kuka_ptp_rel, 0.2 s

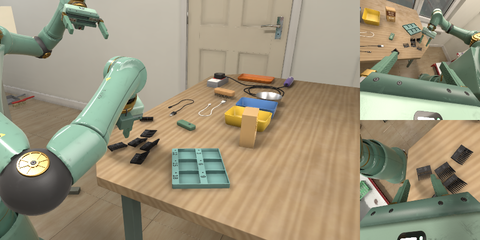R joints 62 52 -44 120 -124 110 -78, 445 -172 54, -9 45 -89, 98 20 0, 54. L joints 70 59 -20 124 -88 90 -33, 445 166 290, 13 -85 -51, -95 -26 19, 110. Torso joints 185. Camera 338 -851 383, 37 84 -39, 92 -40 1

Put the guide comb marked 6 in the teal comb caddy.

R: PTP_REL {A1 0.73, A2 -2.04, A3 -1.71, A4 -1.95, A5 -0.96, A6 -0.38, A7 -0.92}
L: PTP_REL {A1 0.17, A2 -0.07, A3 -0.04, A4 0.19, A5 -0.08, A6 -0.02, A7 0.29}
